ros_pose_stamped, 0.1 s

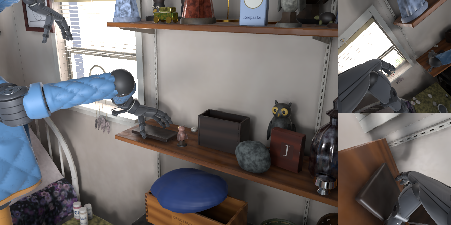R 587 -331 17, 1 -56 -83, 99 -8 6, 96, tips 17 -22 117, 30 114 118, 6 116 119, -19 117 115. L 366 -14 422, 0 0 -100, -100 0 0, 96, tips 17 13 122, 29 -106 124, 6 -107 125, -18 -107 121. Camera -473 -1193 563, 76 57 -32, 59 -81 -2
right_pose: {position: {x: 0.5872, y: -0.3311, z: 0.0168}, orientation: {x: 0.709, y: 0.641, z: -0.195, w: 0.221}}
right_gripper: {position: 0.0960}
right_thumb: {thumb_x: 0.0174, thumb_y: -0.0216, thumb_z: 0.1168}
right_index: {index_x: 0.0300, index_y: 0.1144, index_z: 0.1182}
right_middle: {middle_x: 0.0056, middle_y: 0.1155, middle_z: 0.1195}
right_ring: {ring_x: -0.0190, ring_y: 0.1170, ring_z: 0.1152}
left_pose: {position: {x: 0.3657, y: -0.0139, z: 0.4221}, orientation: {x: 0.707, y: -0.707, z: -0.001, w: 0.000}}
left_gripper: {position: 0.0960}
left_thumb: {thumb_x: 0.0168, thumb_y: 0.0126, thumb_z: 0.1220}
left_index: {index_x: 0.0291, index_y: -0.1059, index_z: 0.1235}
left_middle: {middle_x: 0.0056, middle_y: -0.1069, middle_z: 0.1246}
left_ring: {ring_x: -0.0180, ring_y: -0.1070, ring_z: 0.1210}

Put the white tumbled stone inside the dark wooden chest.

right_pose: {position: {x: 0.5867, y: -0.3311, z: 0.0181}, orientation: {x: 0.709, y: 0.641, z: -0.195, w: 0.221}}
right_thumb: {thumb_x: 0.0174, thumb_y: -0.0196, thumb_z: 0.1188}
right_index: {index_x: 0.0300, index_y: 0.1134, index_z: 0.1192}
right_middle: {middle_x: 0.0056, middle_y: 0.1135, middle_z: 0.1215}
right_ring: {ring_x: -0.0190, ring_y: 0.1140, ring_z: 0.1172}
left_pose: {position: {x: 0.3657, y: -0.0140, z: 0.4222}, orientation: {x: 0.707, y: -0.707, z: 0.000, w: 0.000}}
